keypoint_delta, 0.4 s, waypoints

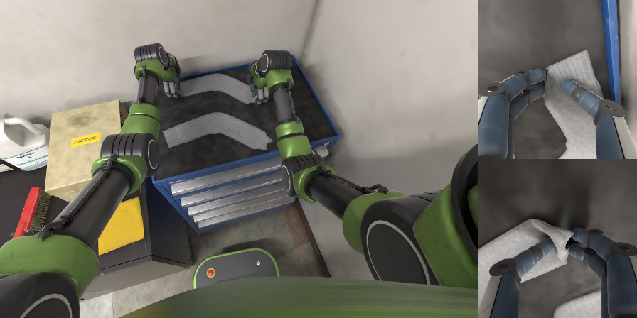R 68 691 644, -3 100 6, 50 6 -86, 19, tips 0 -13 145, 12 25 146, -12 21 146. L -252 691 678, 1 100 6, 15 -6 99, 19, tips 0 14 146, 12 -23 146, -12 -22 146. Base. Camera 1311, 0 89 46, 100 0 0

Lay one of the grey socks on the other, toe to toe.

R497503506505501489493500510t500507500i500494500m500494500 L501503506499502488503500515t500492499i500505500m500507500 B500500500
